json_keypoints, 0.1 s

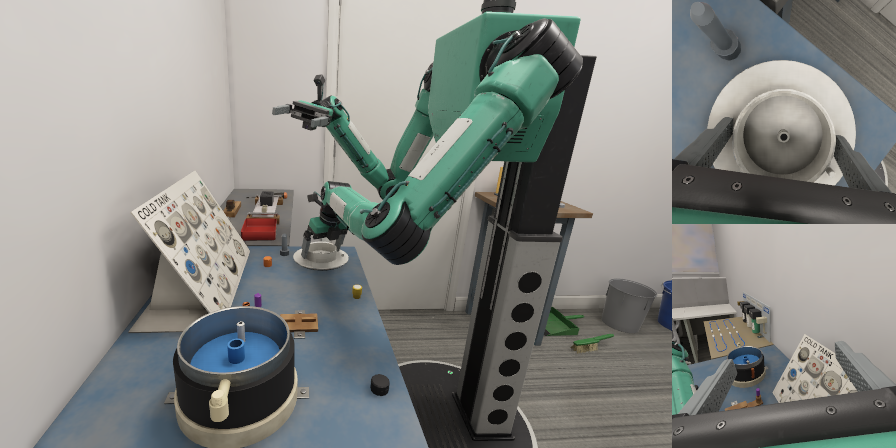R 535 -57 432, 44 89 -8, 88 -42 21, 110. L 454 -84 33, 18 -28 -94, -85 -52 -1, 110. Base. Camera 466 941 471, -5 -95 -32, -100 4 4
{"right": {"points": [482.1, -164.3, 441.4, 477.8, -29.9, 418.1, 592.7, -84.4, 445.1]}, "left": {"points": [432.2, -49.7, 145.4, 398.7, -117.6, 32.0, 509.6, -50.2, 33.1]}, "base": [0.0, 0.0, 0.000]}

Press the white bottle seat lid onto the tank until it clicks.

{"right": {"points": [482.0, -164.1, 441.3, 477.7, -29.7, 418.0, 592.6, -84.2, 445.1]}, "left": {"points": [431.7, -49.5, 145.8, 398.6, -117.6, 32.3, 509.5, -50.2, 33.7]}, "base": [0.1, 0.0, 0.000]}
